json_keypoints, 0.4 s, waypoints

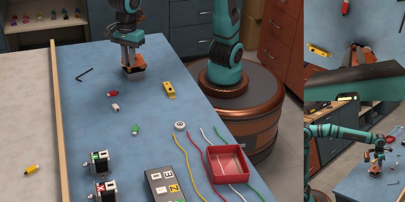R 744 -24 74, 0 0 -100, 14 -99 0, 16. Camera 1588 763 698, -64 -52 -57, -62 78 -2
{"arm": {"points": [743.4, -24.6, 194.3, 741.1, -6.5, 74.3, 746.0, -42.0, 74.2]}}

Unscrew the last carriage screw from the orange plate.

{"arm": {"points": [744.0, -24.1, 194.3, 742.6, -13.7, 74.3, 745.4, -33.5, 74.2]}}
